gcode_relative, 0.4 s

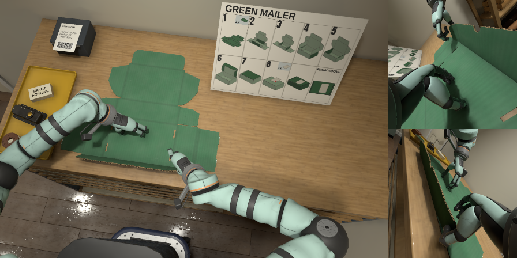R 424 -122 34, 13 12 -98, 76 63 17, 26, tips 14 13 91, 13 66 91, 5 36 63. L 511 50 15, 0 1 -100, -7 100 1, 51, tips 13 -9 105, 17 -74 105, 3 -73 105. Base. Camera 214 -200 950, 34 5 -94, 14 -99 0

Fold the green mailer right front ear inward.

T1 G91 G1 X22.7 Y23.0 Z12.3 A-0.1 B-0.2 C19.6 S25.8
T2 G91 G1 X0.0 Y0.0 Z0.0 A0.0 B0.0 C0.0 S58.4
